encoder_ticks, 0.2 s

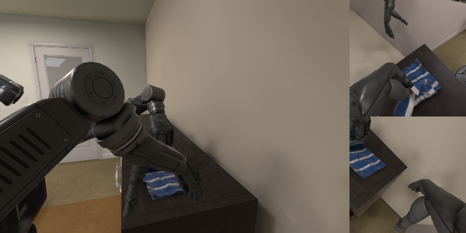R joints 137 67 -95 108 -82 88 -147, 411 -302 131, 0 0 -100, 99 17 0, 96, tips 15 -12 123, 21 106 124, 4 106 125, -12 107 121, -28 103 103. L joints 103 22 -68 75 113 -86 -28, 476 14 93, 0 0 -100, -3 100 0, 0, tips 14 -34 125, 21 -48 125, 5 -49 125, -13 -47 122, -28 -49 109. Torso joints 313. Camera 345 -585 346, 30 93 -20, 95 -31 0
3603,2811,967,3282,1120,3046,380,96,15,-12,123,21,106,124,4,106,125,-12,107,121,-28,103,103,3222,2297,1279,2897,3330,1067,1729,0,14,-34,125,21,-48,125,5,-49,125,-13,-47,122,-28,-49,109,313

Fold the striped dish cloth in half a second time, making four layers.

3602,2812,966,3283,1120,3045,381,96,16,-12,122,21,105,124,4,107,125,-12,107,121,-28,105,102,3212,2232,1262,2870,3302,1107,1748,0,16,-50,120,20,-43,123,4,-47,124,-13,-47,122,-28,-50,109,313
